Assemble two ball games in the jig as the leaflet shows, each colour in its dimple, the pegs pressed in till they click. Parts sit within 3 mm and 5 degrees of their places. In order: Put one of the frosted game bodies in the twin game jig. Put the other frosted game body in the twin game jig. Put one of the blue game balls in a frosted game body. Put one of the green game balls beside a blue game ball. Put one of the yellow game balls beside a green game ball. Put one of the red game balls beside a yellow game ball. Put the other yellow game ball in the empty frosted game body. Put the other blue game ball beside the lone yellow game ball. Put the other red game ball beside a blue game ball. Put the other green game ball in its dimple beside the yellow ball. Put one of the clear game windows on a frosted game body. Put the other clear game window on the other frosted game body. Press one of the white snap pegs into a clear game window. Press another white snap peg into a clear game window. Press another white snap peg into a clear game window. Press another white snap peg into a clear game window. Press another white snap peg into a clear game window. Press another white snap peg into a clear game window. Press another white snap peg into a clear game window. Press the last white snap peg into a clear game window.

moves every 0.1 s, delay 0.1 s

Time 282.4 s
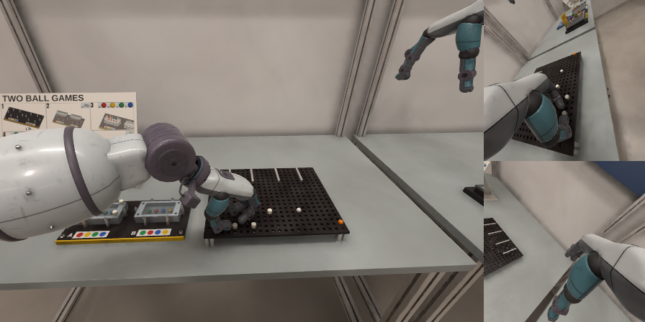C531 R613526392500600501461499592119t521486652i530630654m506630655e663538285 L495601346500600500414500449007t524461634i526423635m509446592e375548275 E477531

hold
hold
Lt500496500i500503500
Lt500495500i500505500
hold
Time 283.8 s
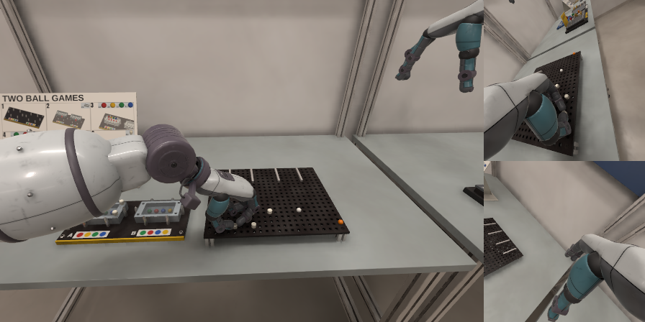C531 R613526392500600501461499592119t521486652i530630654m506630655e663538285 L495601346500600500414500449000t524455633i528429635m509446589e375548275 E477531

L500491500m500500496
L500488500t500497499i500503499m500500496
L498484500
L495478501m500499498
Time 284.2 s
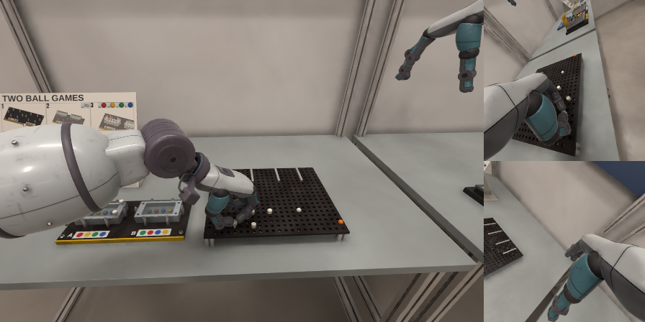C531 R613526392500600501461499592119t521486652i530630654m506630655e663538285 L495598346500600500414500449000t524455633i527429635m509446584e375547275 E477531

L483478503e491488492
L466483506e484491484
L452491508500502500500e479499477
L447496510500505500500t501496498i501504498m500500499e479505476
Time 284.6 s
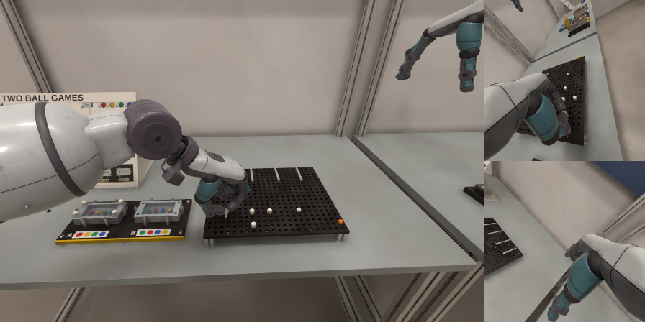C531 R613526392500600501461499592119t521486652i530630654m506630655e662537285 L488590347500600500414500449000t524455633i527430636m509445582e371542271 E477531

L447499510499507500500m500500498e482507478
L447500510499507501500t501495498i501505498e485508481
L447499510499507501500i501505497m500500498e487506483
L446500509499507501500t501494497i501506497e489506485
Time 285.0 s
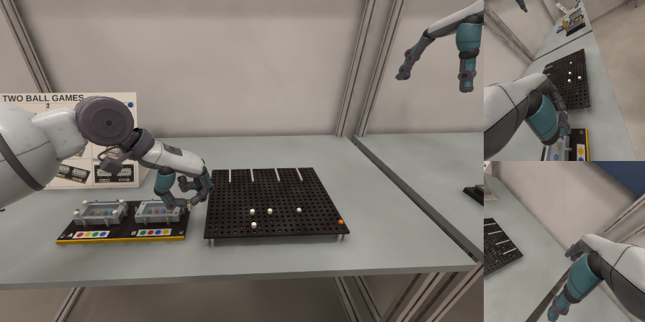C531 R613526392500600501461499592119t521486652i530630654m506630655e663538285 L466589351500600501410500457000t524456633i527430636m509445580e363545262 E477531

L447499509500508501500t501493497e491504487
L448500509500508501500i501507497e493503489
L456503508499507501500e497504495
L466508507499507501500e499505498
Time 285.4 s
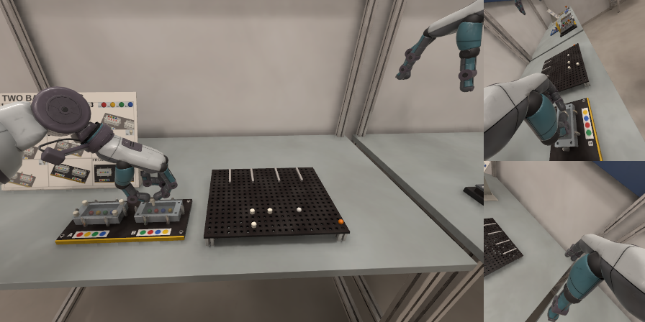C531 R613526392500600501461499592119t521486652i530630654m506630655e663538285 L444588355500600501406500467000t524455633i527430636m509445579e359547255 E477531

L480513504499506501500
L492515502
L499512501i501506497m500499499
L501507500t501496498i501504498
